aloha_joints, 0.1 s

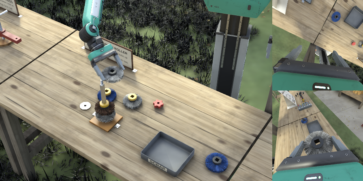R joints 49 81 -69 94 -45 42 -75, 576 -439 318, 43 66 -61, 84 -54 0, 96. L joints 96 57 -84 122 99 -98 66, 475 249 486, 0 0 -100, 0 -100 0, 110. Torso joints 855. Camera 1862 149 1518, -69 -26 -68, -32 95 -3
[1.680, 0.998, -1.463, 2.129, 1.727, -1.707, 1.146, 1.00, 0.864, 1.407, -1.200, 1.649, -0.777, 0.738, -1.304, 0.87, 0.855]

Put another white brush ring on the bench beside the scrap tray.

[1.680, 0.998, -1.463, 2.130, 1.727, -1.708, 1.146, 1.00, 0.882, 1.364, -1.286, 1.723, -0.840, 0.610, -1.247, 0.78, 0.854]
